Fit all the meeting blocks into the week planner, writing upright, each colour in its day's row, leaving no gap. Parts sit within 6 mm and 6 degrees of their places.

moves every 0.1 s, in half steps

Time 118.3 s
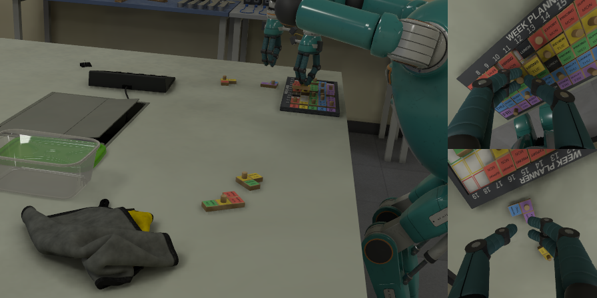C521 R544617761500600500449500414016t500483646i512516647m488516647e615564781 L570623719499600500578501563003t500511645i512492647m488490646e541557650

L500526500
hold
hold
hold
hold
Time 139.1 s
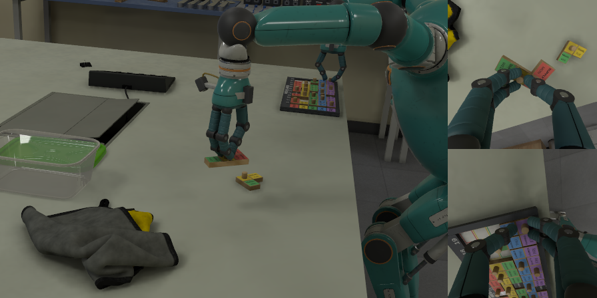C521 R598630771501600501593499464015t500484645i512516647m488516646e667558794 L498608520500600500564500577002t500510645i512491647m488490647e570548541

Rt500497501
hold
Rt500499501
R500500500
R500496500
R500484500t500501500
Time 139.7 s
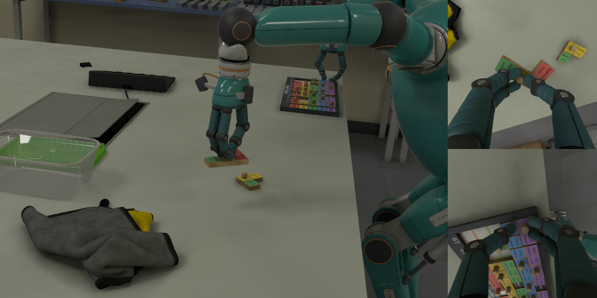C521 R598629770501600500593499464018t500481646i512516647m488516646e667557794 L498608520500600500564500577002t500510645i512491647m488490647e570548541

R500464500
R500442500
R500424500499500502500t500501500
R502434501
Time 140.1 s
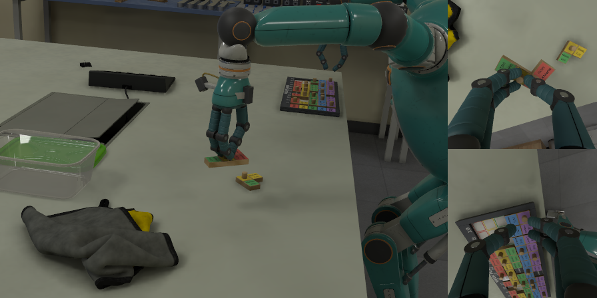C521 R598618770500600500593500463017t500482646i512516647m488516646e669554793 L498608520500600500564500577002t500510645i512491647m488490647e570548541

R502468501
hold
R498500499
hold
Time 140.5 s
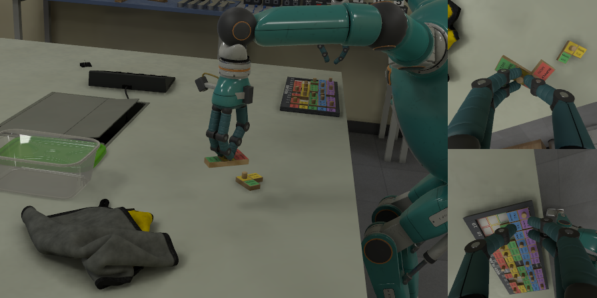C521 R598613771500600500593500463017t500483646i512516647m488516646e669553793 L498608520500600500564500577002t500510645i512491647m488490647e570548541

R500500500 B501499501
B503495504
B506489509
B510483514
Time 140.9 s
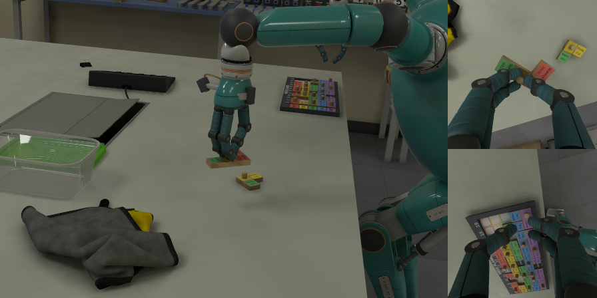C521 R596613772500600500594500465017t500483646i512516647m488516646e667553796 L499609520500600500563500578002t500510645i512491647m488490647e571548543

B513477518
B516473521
B518470524
B520468527
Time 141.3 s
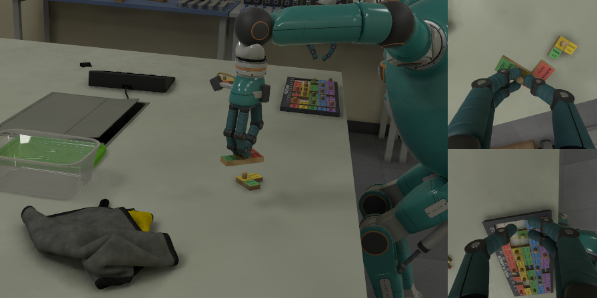C521 R588613781500600500596500471017t500483646i512516647m488516646e657553809 L507608524500600500557500582002t500510645i512491647m488490647e577548550

B520466528
B521466528
B521466528
B520467527
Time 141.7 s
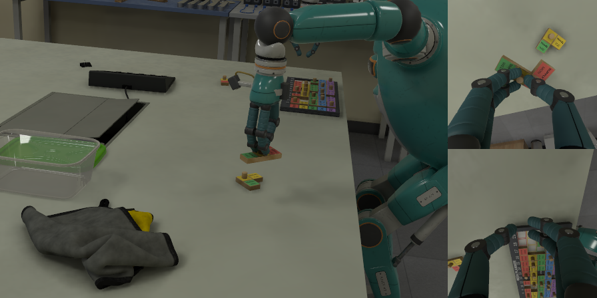C521 R575613792500600500598500479017t500483646i512516647m488516646e641553826 L516608529500600500550500586002t500510645i512491647m488490647e584548561

B518469525
B516473522
B513478519
B510482515
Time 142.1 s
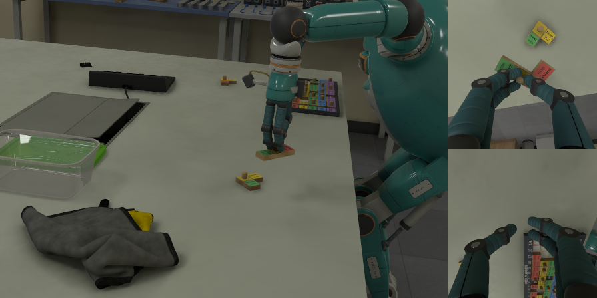C521 R563614801500600500599500486017t500483646i512516647m488516646e627553838 L524608534500600499544501590002t500510645i512491647m488490647e589548571

B507487510
B504493505
hold
hold
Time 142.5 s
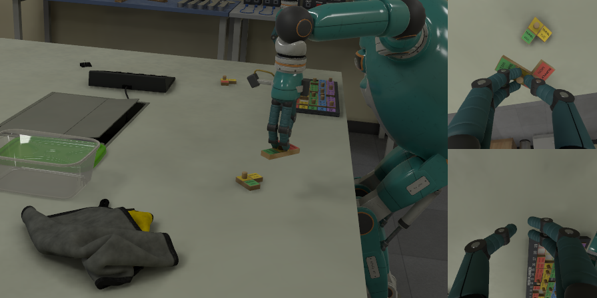C521 R560614803500600500599500488017t500483646i512516647m488516646e623553842 L526608535500600499542501591002t500510645i512491647m488490647e590548574

hold
hold
hold
hold
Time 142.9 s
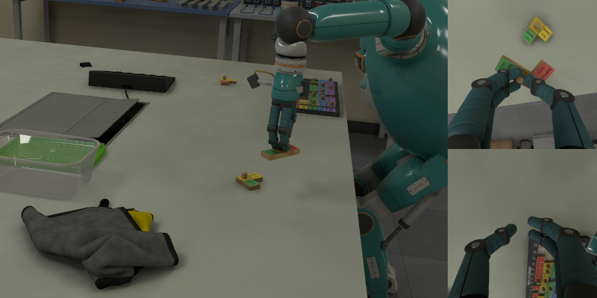C521 R560613803500600500599500488017t500483646i512516647m488516646e623553842 L526608535500600500542500591002t500510645i512491647m488490647e590548573

hold
R489500499500514500500 L499500522500494500500
R475502497500532500500 L495502548500486500500
R454504494500554500500 L491504586500476500500
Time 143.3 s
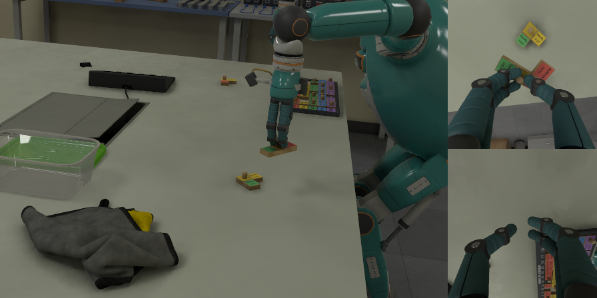C521 R558614802500600500597500476017t500483646i512516647m488516646e621554842 L525609540500600499538500593002t500510645i512491647m488490647e593547573

R438506491500574500500 L491506617500468500500
R432508491500584500500 L493506631500464500500
R432508491502586501500 L496506634500462500500
R432506491502586501500e439516479 L497506635502462501500e503502499
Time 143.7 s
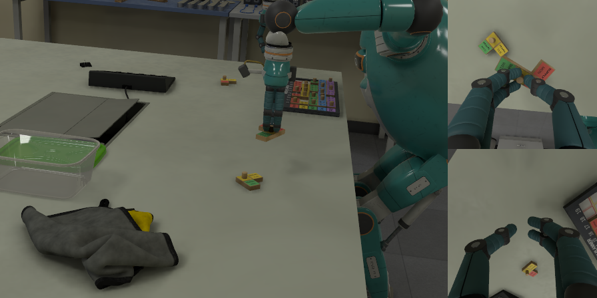C521 R544615800500600500567500426017t500483646i512516647m488516646e607560839 L524610567500600499513501599002t500510645i512491647m488490647e598545573

R432506491502588501500e441512475 L499508636502464501500e494506499
R432506491502588501500e444514474 L500508634502464501500e481504502
R435506492500582500500e446514473 L505508634503462499500e472504505
R450506495500564500500e460508477 L507506633501462498500
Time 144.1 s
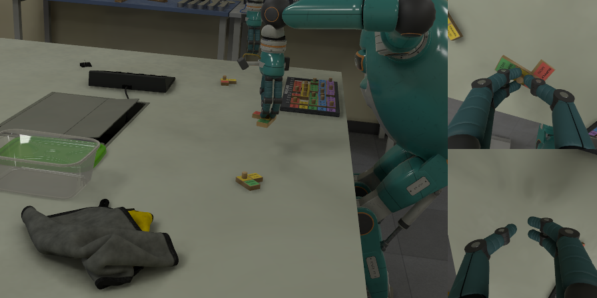C521 R529616799501600500508500400017t500483646i512516647m488516646e594563833 L524612597500600499485501599002t500510645i512491647m488490647e595546573

R468502494501542503500 L509506634500462500500
R486502498501520503500 L512506633502462501500
L514508632502462501500
R500500500 L516506633502462501500
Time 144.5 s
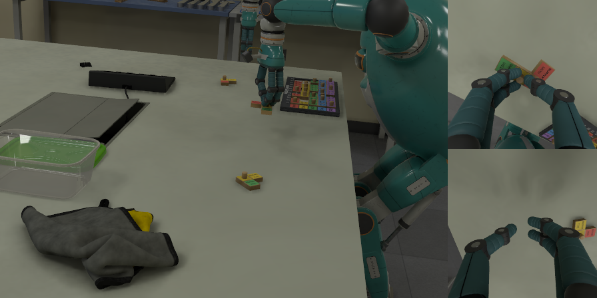C521 R524617798500600500489500401017t500483646i512516647m488516646e591564831 L527613630500600499456501590002t500510645i512491647m488490647e582548576

L519506632502462501500
L523508632500462500500e409514551
L525508632500462500500e405510564
L526506631502462501500
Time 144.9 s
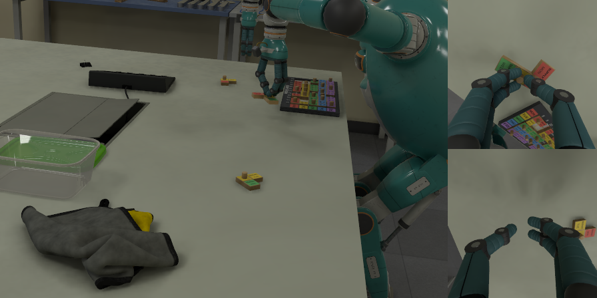C521 R524617798500600500489500401017t500483646i512516647m488516646e591564831 L533615660500600499433501574002t500510645i512491647m488490647e562551588

L529506630502462501500
L533506630502462501500
L536506629503462499500e424504613
L537508629503462499500e434498624
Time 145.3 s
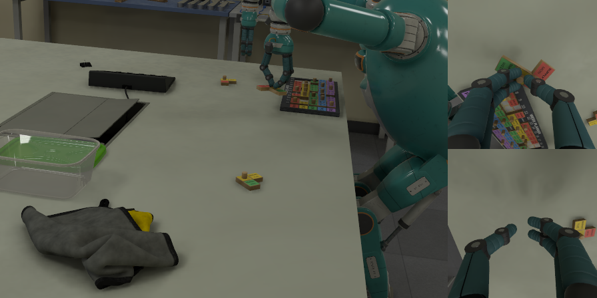C521 R524617798500600500489500401017t500483646i512516647m488516646e591564831 L540616688500600500415500552002t500510645i512491647m488490647e542553610

L540508628500462500500
L544508626502462501500
L546506625502462501500
L548506625502462501500
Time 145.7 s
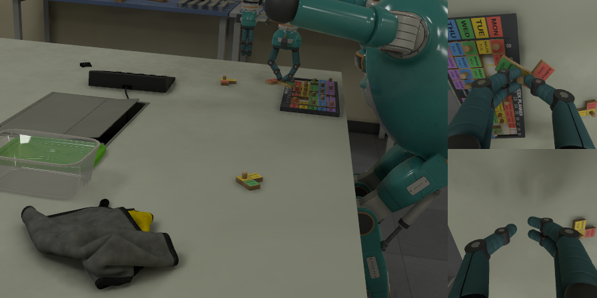C521 R524617798500600500489500401017t500483646i512516647m488516646e591564831 L549618712500600500404500529002t500510645i512491647m488490647e533554640

L551506624502462501500e498498638
L553506623502462501500e513494634
L556506623502464501500e524498630
L559506622502464501500e535502626
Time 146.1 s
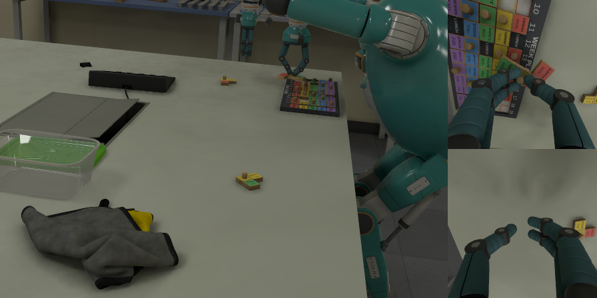C521 R524617798500600500489500401017t500483646i512516647m488516646e591564831 L562619743500600499400500498002t500510645i512491647m488490647e535553670

L560506620502464501500e547502623
L562506619502464501500e558504619
L561506612503464499500e564508606
L549506586503472499500e555506578
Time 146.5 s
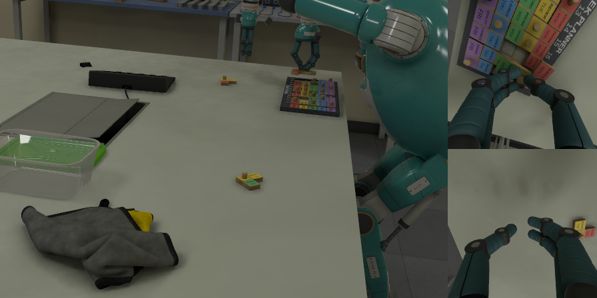C521 R524617798500600500489500401017t500483646i512516647m488516646e591564831 L574620766500600499403500474002t500510645i512491647m488490647e547554696

L530506554502484501500
L513518524502492501500
L504530506
L500522500
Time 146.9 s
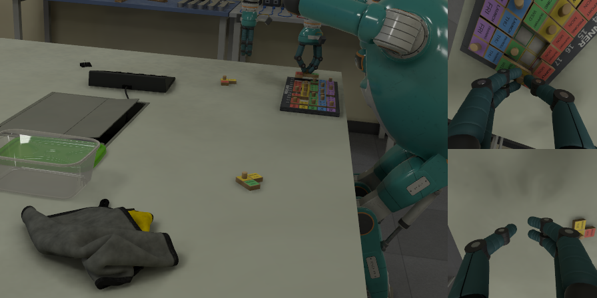C521 R524617798500600500489500401017t500483646i512516647m488516646e591564831 L578625773500600500406500466002t500510645i512491647m488490647e553557703

hold
hold
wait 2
L500502500503500499500
L502506501504502500500
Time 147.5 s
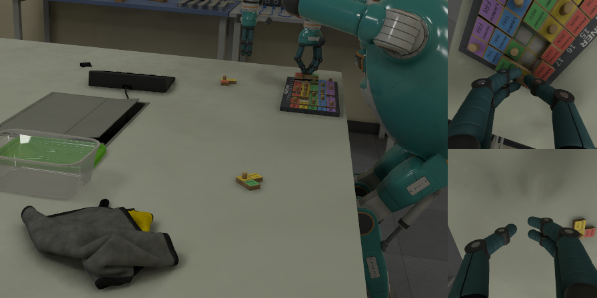C521 R524617798500600500489500401017t500483646i512516647m488516646e591564831 L578626773500600501406501466002t500510645i512491647m488490647e552557703

L502508501504502500500
L500508500
L498506499
L500506500
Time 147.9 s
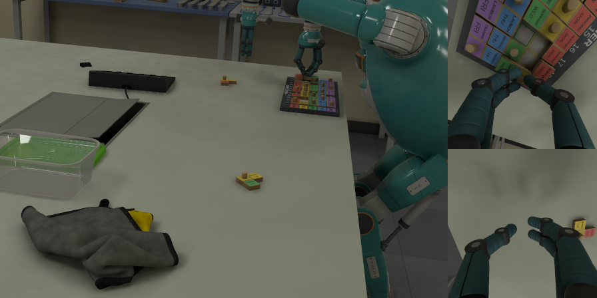C521 R524617798500600500489500401017t500483646i512516647m488516646e591564831 L579627773500600503406501467002t500510645i512491647m488490647e552558702

L500508500
L500510500
L500510500
L499510502
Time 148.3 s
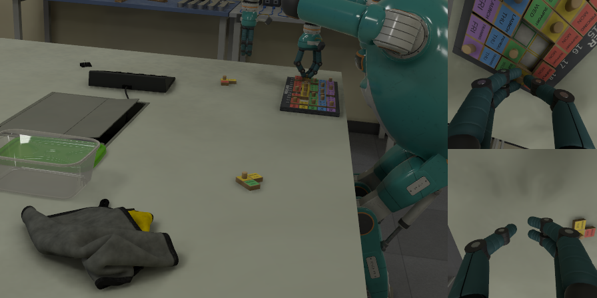C521 R524617798500600500489500401017t500483646i512516647m488516646e591564831 L579629773500600503406501467002t500510645i512491647m488490647e551559702

L499508502
L500500500
hold
hold
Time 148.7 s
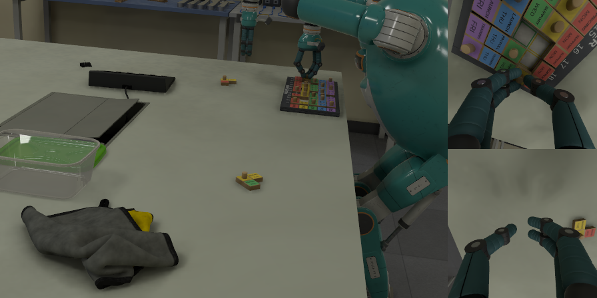C521 R524617798500600500489500401017t500483646i512516647m488516646e591564831 L579629773500600503406501467002t500510645i512491647m488490647e552559702

hold
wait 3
L500498500
L501498498500498500500
L501500498
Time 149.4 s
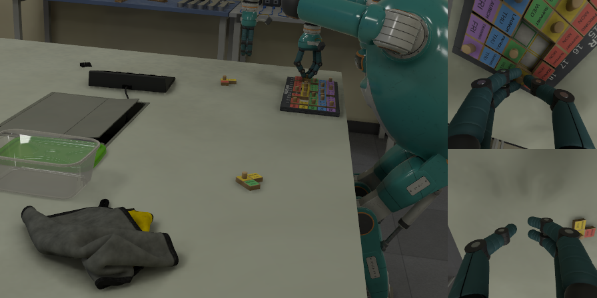C521 R524617798500600500489500401017t500483646i512516647m488516646e591564831 L579629773500600503406501467002t500510645i512491647m488490647e551559702

L500504500
hold
hold
L499502502
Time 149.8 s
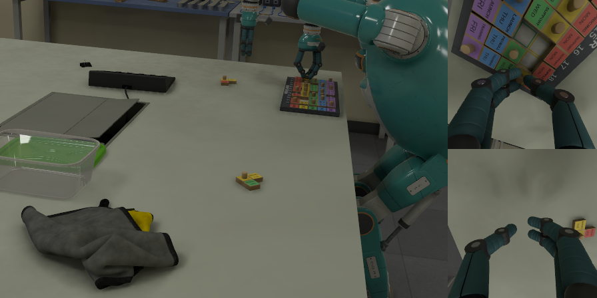C521 R524617798500600500489500401017t500483646i512516647m488516646e591564831 L579630773500600503406501466002t500510645i512491647m488490647e551559702

L497502501
hold
hold
R492502488500498500500 L500500500
